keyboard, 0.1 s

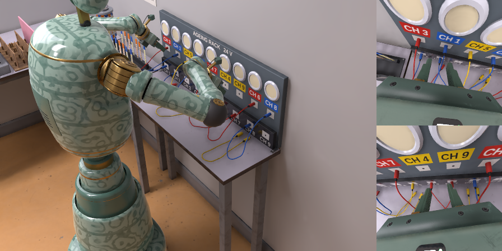R 78 962 1512, 45 77 45, 71 0 -71, 39. L -184 938 1878, 52 77 37, 58 0 -81, 37. Base. Camera 1149, -3 60 80, 100 5 0

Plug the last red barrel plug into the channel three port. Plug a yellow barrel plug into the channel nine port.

R> d9 f1 s20 q1 L> d8 f7 s12
